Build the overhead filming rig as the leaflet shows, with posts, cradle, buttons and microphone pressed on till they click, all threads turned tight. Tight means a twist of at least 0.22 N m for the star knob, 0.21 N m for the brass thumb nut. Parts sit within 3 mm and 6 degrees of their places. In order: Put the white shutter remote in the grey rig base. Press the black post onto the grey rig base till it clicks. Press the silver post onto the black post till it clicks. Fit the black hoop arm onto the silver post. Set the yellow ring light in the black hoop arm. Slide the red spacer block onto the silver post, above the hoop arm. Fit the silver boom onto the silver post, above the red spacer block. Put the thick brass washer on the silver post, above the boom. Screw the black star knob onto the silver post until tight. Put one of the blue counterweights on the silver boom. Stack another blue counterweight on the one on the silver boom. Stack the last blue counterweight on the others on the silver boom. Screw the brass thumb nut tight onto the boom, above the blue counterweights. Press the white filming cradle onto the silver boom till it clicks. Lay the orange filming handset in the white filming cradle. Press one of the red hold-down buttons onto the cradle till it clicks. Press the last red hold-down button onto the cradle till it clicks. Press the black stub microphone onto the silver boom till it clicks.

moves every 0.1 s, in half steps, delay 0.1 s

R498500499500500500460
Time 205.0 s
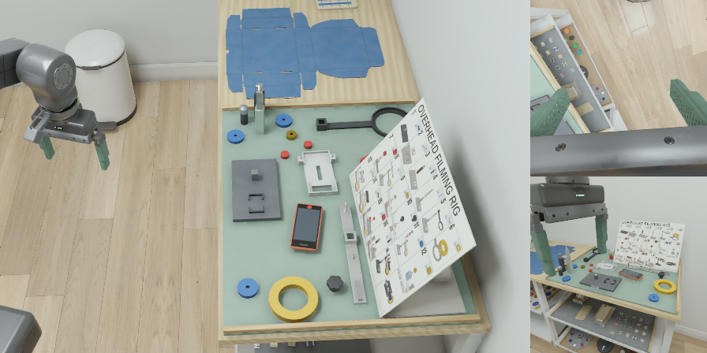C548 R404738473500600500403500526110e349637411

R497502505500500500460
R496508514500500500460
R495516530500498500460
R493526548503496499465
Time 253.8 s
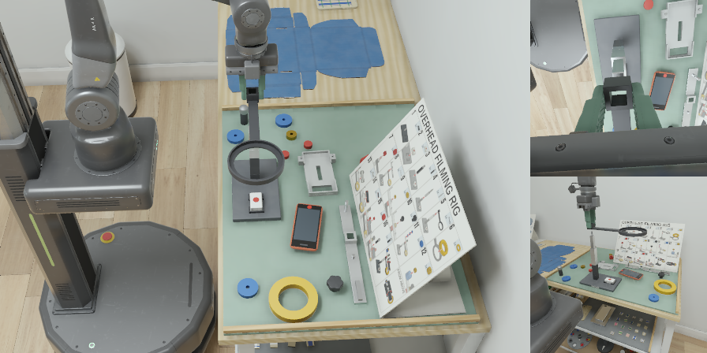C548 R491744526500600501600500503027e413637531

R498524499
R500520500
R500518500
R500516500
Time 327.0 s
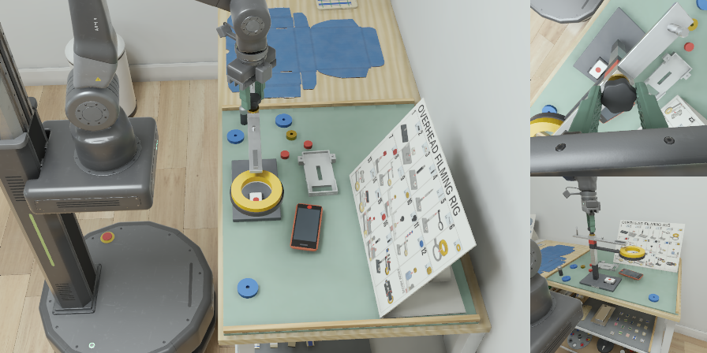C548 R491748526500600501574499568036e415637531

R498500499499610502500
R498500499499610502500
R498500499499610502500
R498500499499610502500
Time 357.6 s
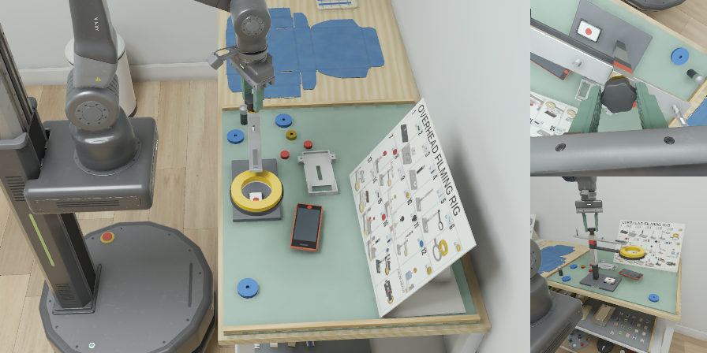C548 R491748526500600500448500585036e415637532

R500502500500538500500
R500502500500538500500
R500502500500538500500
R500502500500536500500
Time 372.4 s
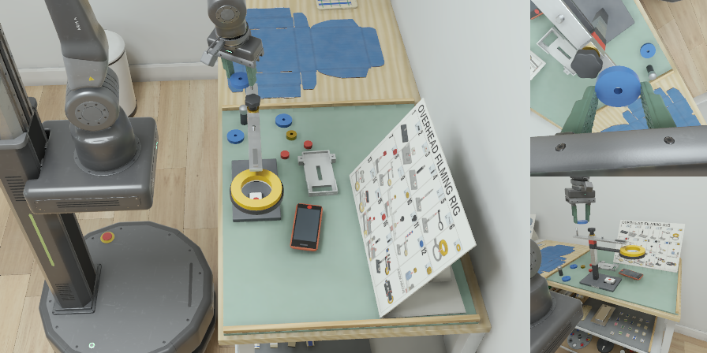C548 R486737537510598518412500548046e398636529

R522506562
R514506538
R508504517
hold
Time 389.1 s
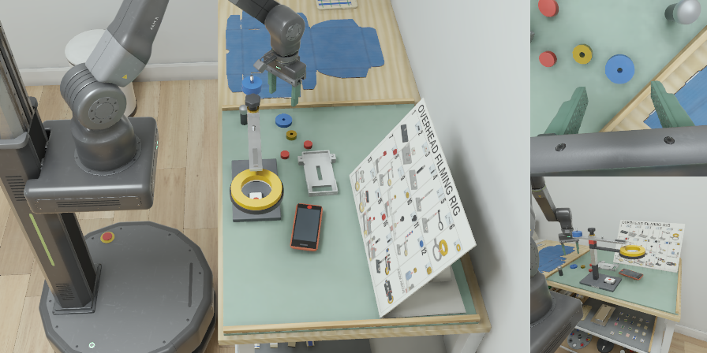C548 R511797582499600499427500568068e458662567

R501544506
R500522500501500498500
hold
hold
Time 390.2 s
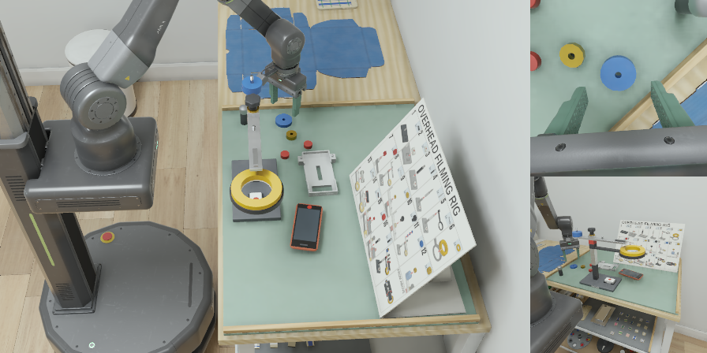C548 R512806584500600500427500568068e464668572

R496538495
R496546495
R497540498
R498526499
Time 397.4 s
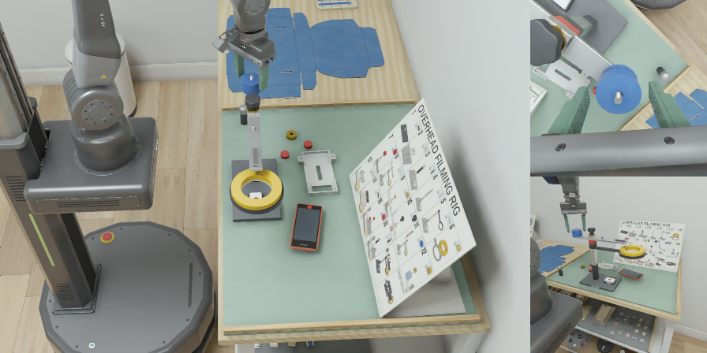C548 R490751548500600501427499568064e416638536

R498496499
R498484499
R502474501500500500485
R517472514500494500500
R538478530500482500500
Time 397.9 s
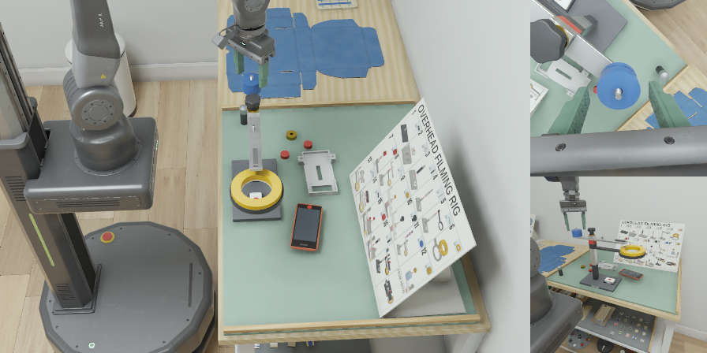C548 R490748548500600501427499568064e415637535

R559502546500458500500
R571528556500438500500
R569552555500424500500
R560570547500418500500
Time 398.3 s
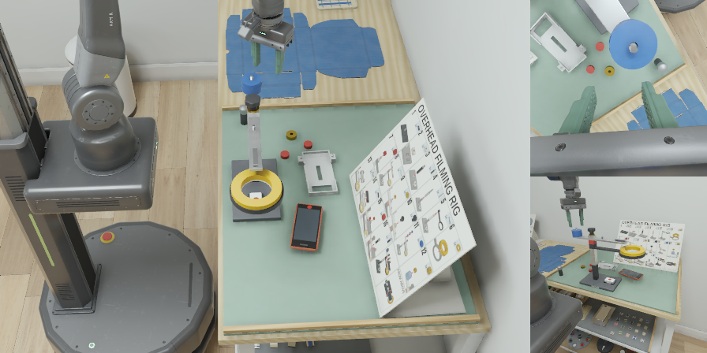C548 R502748557499600501410499544049e426640541

R546584535501418498500
R533594526501416498500
R521600519501416498500
R514604512501416498500
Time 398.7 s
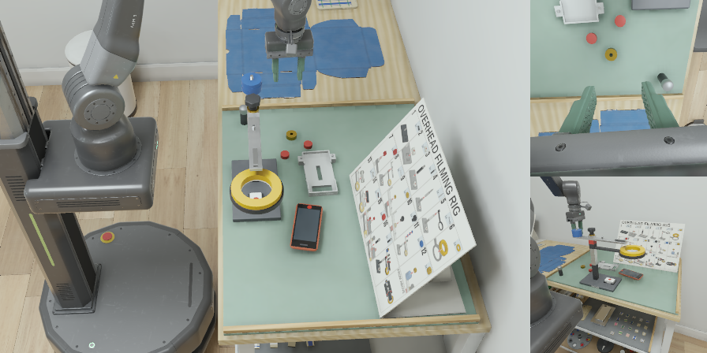C548 R513766565499600500402499482049e444648550

R509604508501418498500
R506602506501420498500
R503598502501436498500
R500588500501456498500
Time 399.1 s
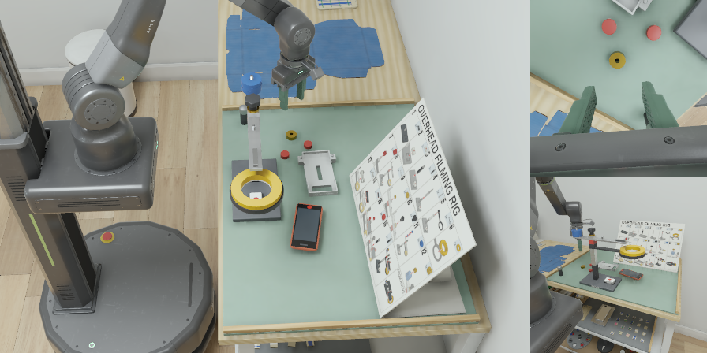C548 R516789568499600500431499428049e459659558

R498564499501476498500
R498538499
R498516499
R498504499500500500500
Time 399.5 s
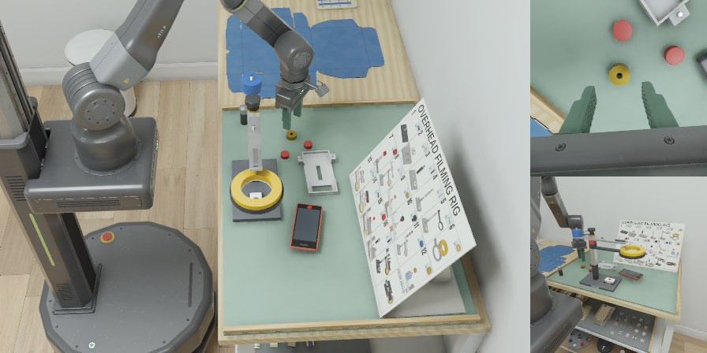C548 R517804568500600500448500414049e468667563

hold
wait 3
R497496498
hold
hold
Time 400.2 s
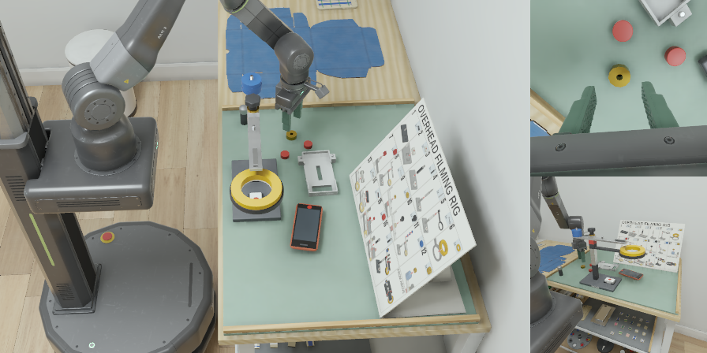C548 R516805568500600500448500414049e468667563

hold
R498512499
R498526499
R499540497
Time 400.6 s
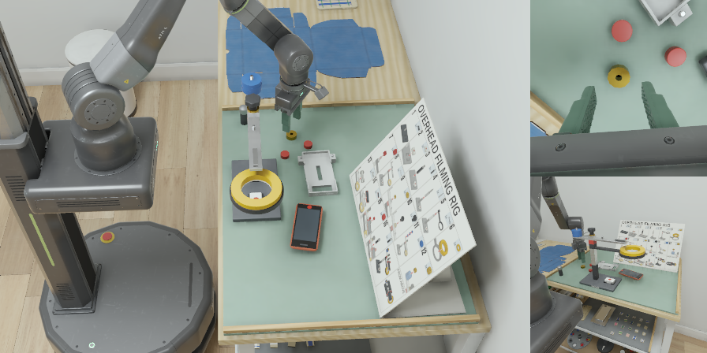C548 R516807568500600500448500414049e469668563

R499548497
R498542499
R498528499
R497512498
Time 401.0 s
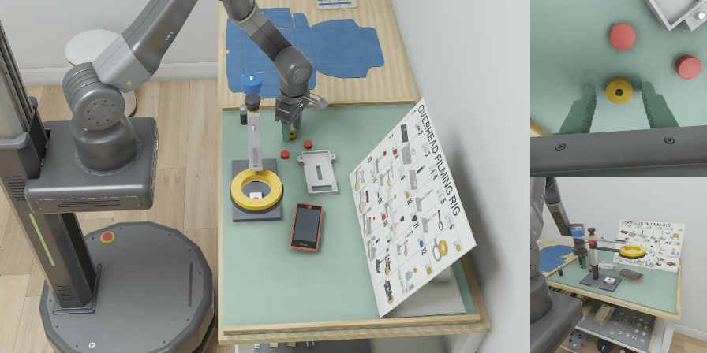C548 R517816568500600500448500414049e474675566

hold
R498498499
hold
R498500499501500498460
R498500499501500498460
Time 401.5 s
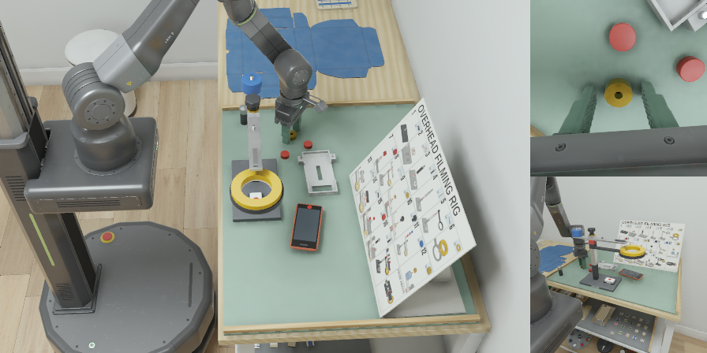C548 R516817568500600500448500414049e475676566

R498498499500500500460
hold
R498498499500500500461
hold
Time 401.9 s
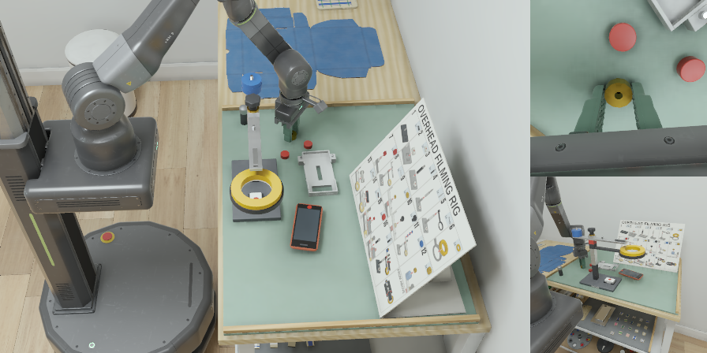C548 R516817568500600500448500414028e475676566

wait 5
R498486499
R498468499
R498442499500498500500
R498418499500496500500
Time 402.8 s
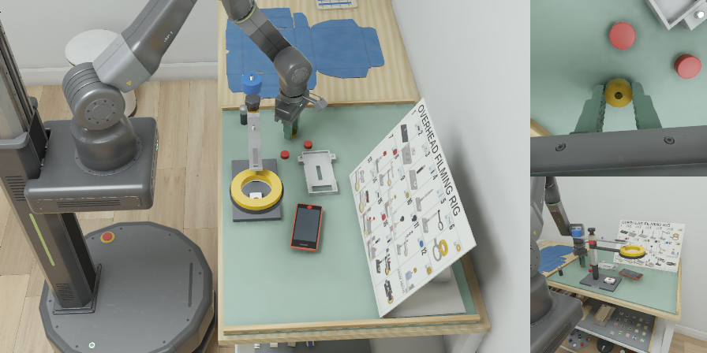C548 R516814568500600500448500414028e473673565

R498402499500494500500
R498396496500490500500
R496394495500488500500
R494392494500488500500
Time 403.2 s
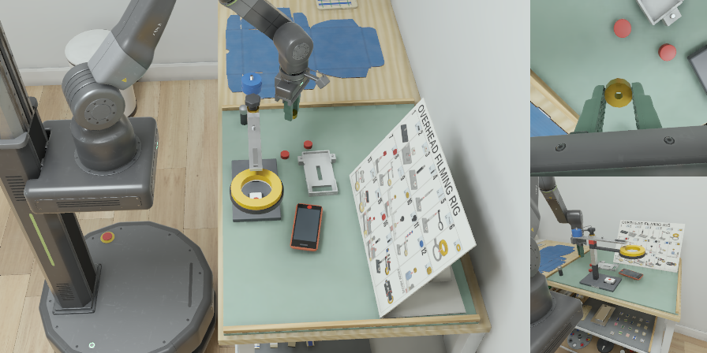C548 R516794568500600500453500412028e462661559

R491394492500488500500
R488394490500488500500
R484396487500488500500
R479398484499488502500
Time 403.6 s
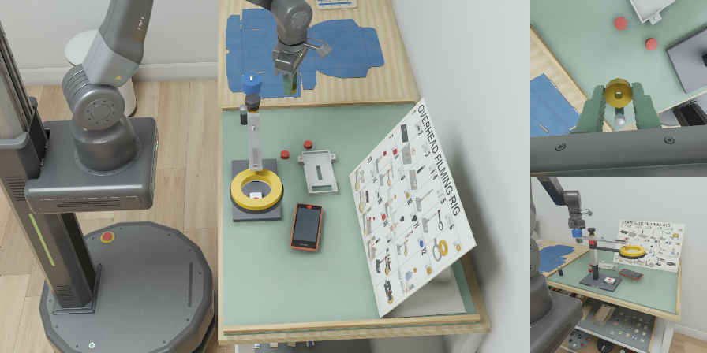C548 R514771566501600501461501408028e447650552

R471400479499488502500
R462406470500488500500
R448420459500488500500
R437436450500488500500
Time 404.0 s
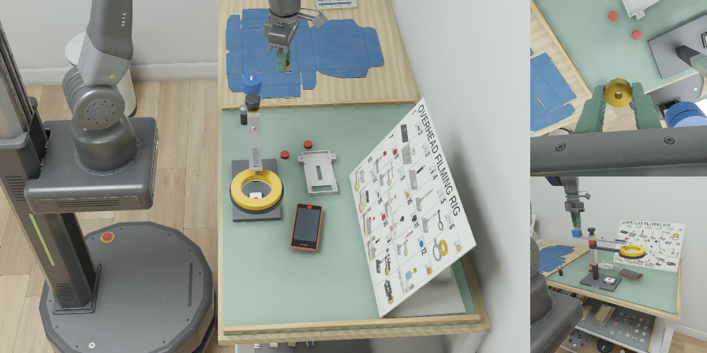C548 R509749562500600500470500405028e431642544

R432460446500490500500
R434480447
R450494460499498502500
R469500475
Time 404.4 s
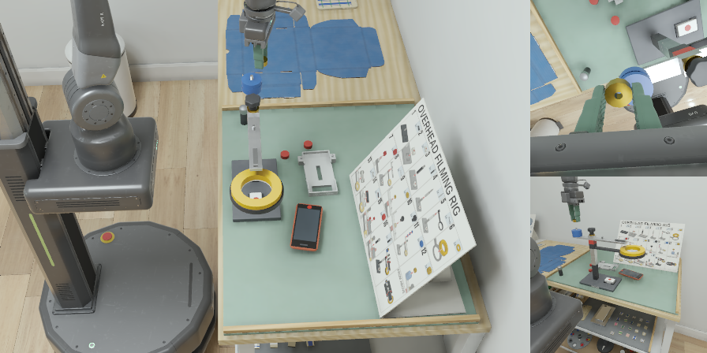C548 R494739550501600501477501403028e414637535

R488502490
hold
R500500500
hold
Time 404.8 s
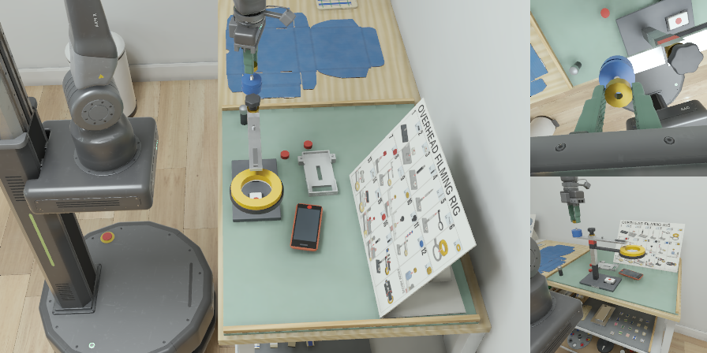C548 R490739547500600500477500403028e410637533

hold
hold
hold
R500500500
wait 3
R499512502
R498522503
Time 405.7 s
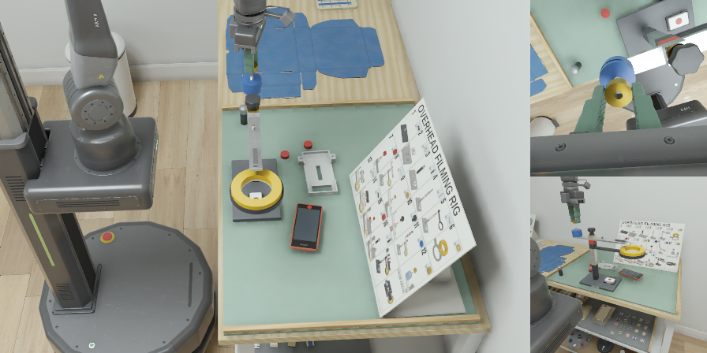C548 R490740547500600500477500403028e411637533

R498526503
R497524501
R498518499
R498512499
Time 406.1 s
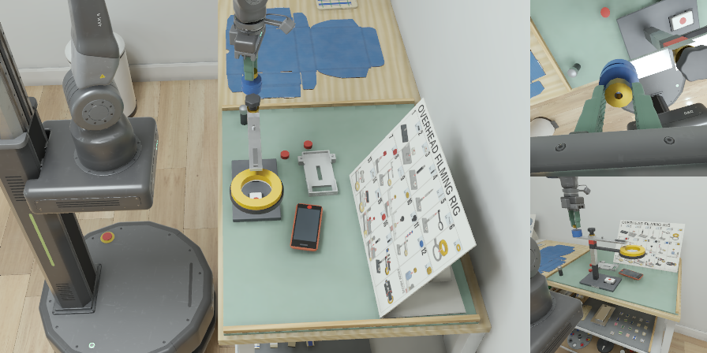C548 R490746548500600500477500403028e413637535

R498508499
hold
hold
R500500500500546500500
R500500500500594500500
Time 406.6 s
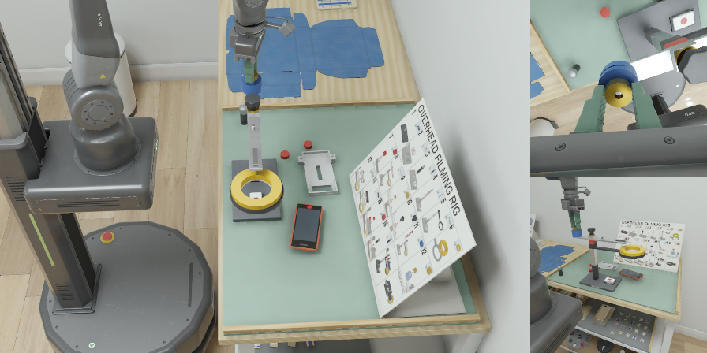C548 R490747548500600500477500403028e414637535

R500500500500610500500
R498500499500610500500
R498500499500610500500
R498500499500610500500
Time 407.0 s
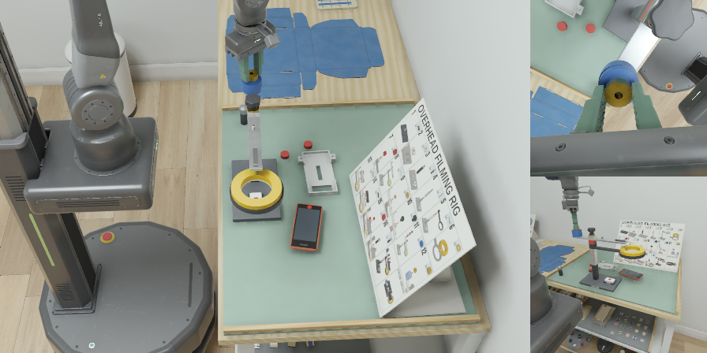C548 R490747548500600500416500446028e414637535

R498500499500610500500
R497500501500610500500
R497500501500612500500
R498500499502612501500
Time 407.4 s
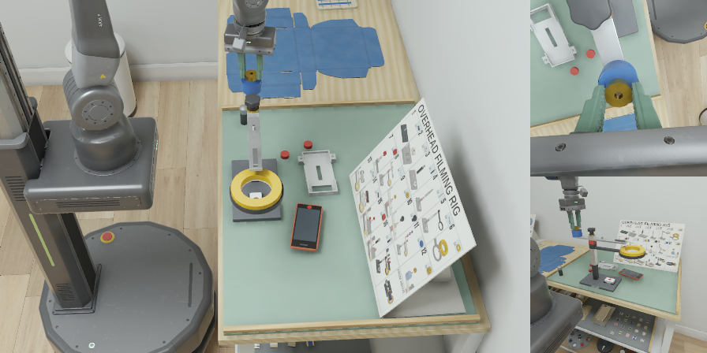C548 R490747548500600500404500527028e414637535

R497500501502610501500
R497500501499610502500
R497500501501612503500
R497500501502612501500
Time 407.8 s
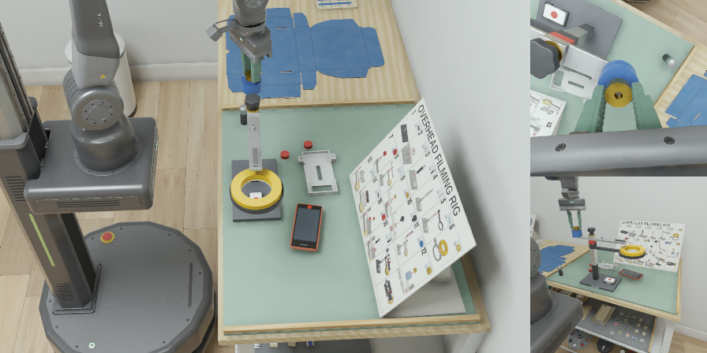C548 R490747548500600500456500590028e414637535

R497500501500610500500
R497500501500610500500
R497500501502610501500
R496500502502612501500
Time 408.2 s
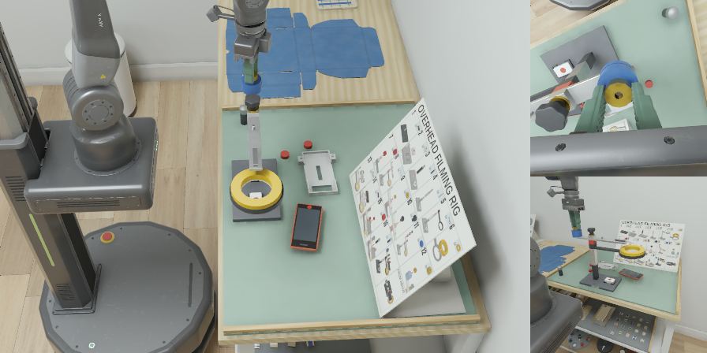C548 R490747548500600500538500592028e414637535

R496500502500612500500
R496500502500610500500
R498500503502610501500
R498500503502610501500
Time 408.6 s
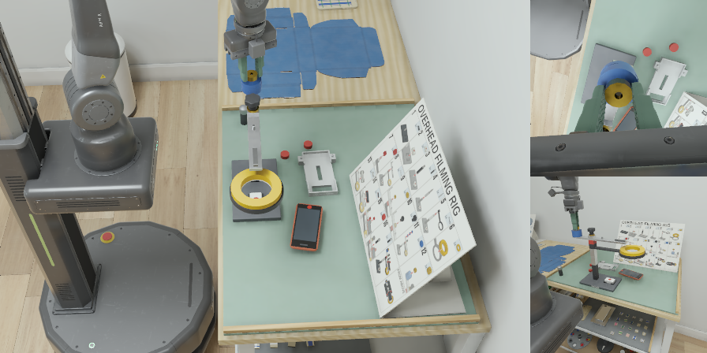C548 R490747548500600500594499533028e414637535

R499500502502612501500
R499500502502612501500
R498500503502610501500
R499500502502602501500
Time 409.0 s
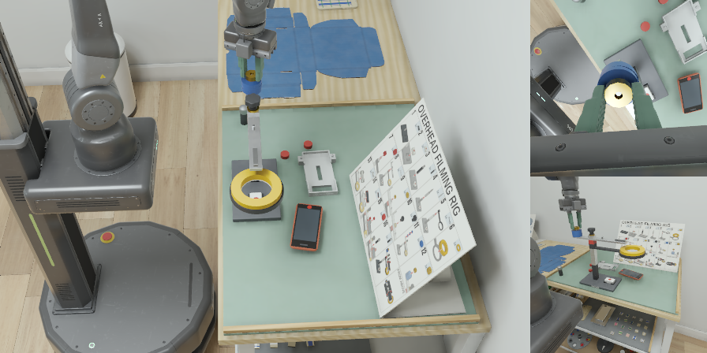C548 R490747548500600501587500451028e414637535

R499500502502564501500
hold
R499500502500504500500
hold
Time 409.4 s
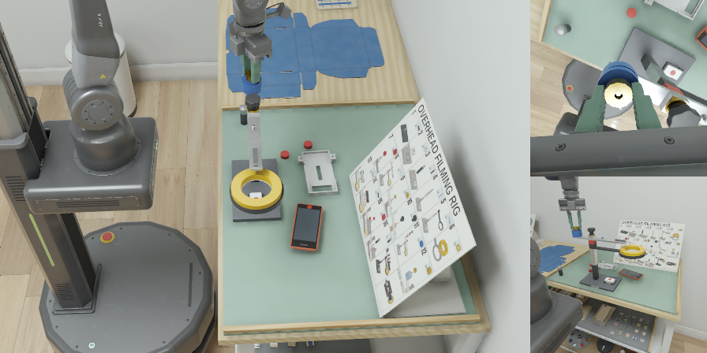C548 R490747548500600500554500416028e414637535

hold
R499500502502498501510
hold
hold
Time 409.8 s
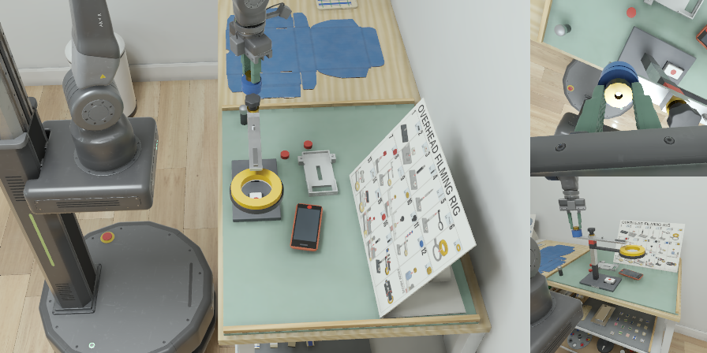C548 R490747548500600501553500415028e414637535

hold
hold
R500498500500500500500
R498498499500492500500
